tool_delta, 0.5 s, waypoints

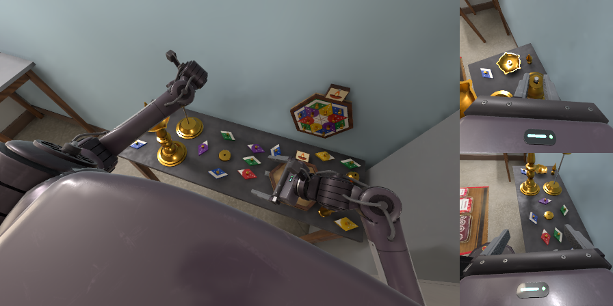R 106 558 230, -63 62 47, 47 -18 86, 110. L -205 551 596, -46 72 52, 75 1 66, 27. Base. Camera 816, 0 88 48, 100 0 0

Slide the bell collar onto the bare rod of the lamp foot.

R500500500500500500500 L423500578498500502473 B500499500
